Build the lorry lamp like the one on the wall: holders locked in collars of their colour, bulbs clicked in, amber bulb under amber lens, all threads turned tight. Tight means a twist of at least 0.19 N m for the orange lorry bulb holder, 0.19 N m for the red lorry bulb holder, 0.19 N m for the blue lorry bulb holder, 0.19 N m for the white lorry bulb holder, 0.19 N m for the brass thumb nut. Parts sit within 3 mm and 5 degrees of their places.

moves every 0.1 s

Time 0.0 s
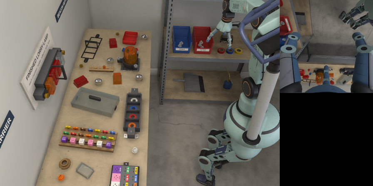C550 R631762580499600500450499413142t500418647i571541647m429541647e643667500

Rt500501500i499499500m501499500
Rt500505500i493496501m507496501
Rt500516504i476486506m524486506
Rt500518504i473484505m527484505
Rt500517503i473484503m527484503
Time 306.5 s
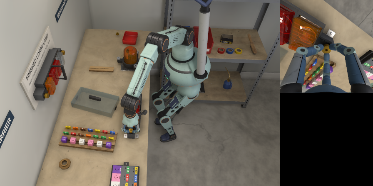C550 R489818446501600500484500401019t500482646i516508646m485510646e524716515

R499499500500556500500
R499499500500555500500i480492489m516487490
R499499500499556501500
R499499500499556501500
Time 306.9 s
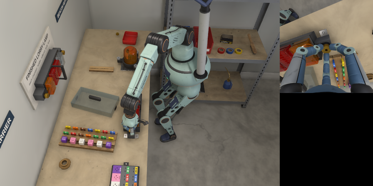C550 R489818446500600500416500446019t500482646i516508646m485509646e524716515

R499499501500556500500
R499499501500556500500
R499499501500555500500
R500499501500556500500
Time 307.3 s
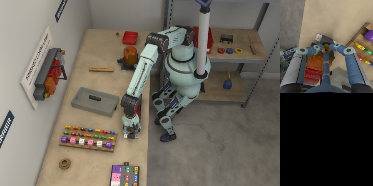C550 R489818446501600500403501526019t500482646i515508646m484509646e524716515

R500499501500556500500
R500499501500555501500
R500499501500556501500
R500499500499555500500
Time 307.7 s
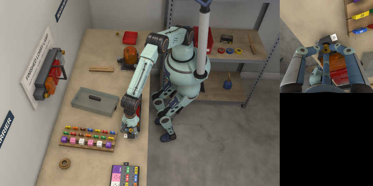C550 R489818446500600500455500589019t500482646i515508646m484508646e524716515

R500499500499555500500
R500499500500552500500
R500499500500533500500
R500499500500512500500
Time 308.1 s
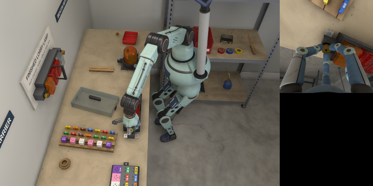C550 R489819446501600500522500598019t500482646i515509646m484509647e524716516

Rt500512494i484493492m515490491
Rt500510496i487495494m513491493
Rt500508497i490496496m510493495
R500498500t500503499i496498499m504498499
Rt500499500i501500500m499500500
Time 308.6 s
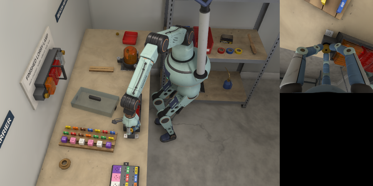C550 R489818446501600500524500597021t500482646i516509647m483509647e524716516

Rt500497499i502501499m498501499
Rt500497499i502502499m497501499
hold
Ri502501500
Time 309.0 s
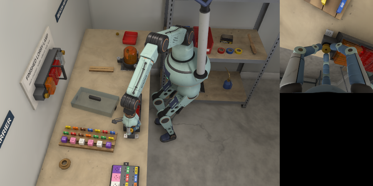C550 R489818446501600500524500597027t500478646i518511646m480511646e524716516

R500500500t500499501m499501500
R500499500500496500500t500499501i502501500
R500497500500476500500
R500497500500454500500
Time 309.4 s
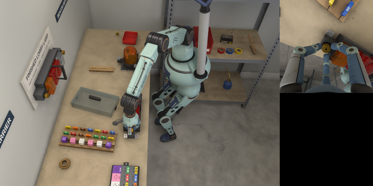C550 R489817446501600500499500600030t500477647i520512646m480511646e524716516

R500498500500443500500
R500499500500441500500
R500500500500441500500
R500500500500442500500
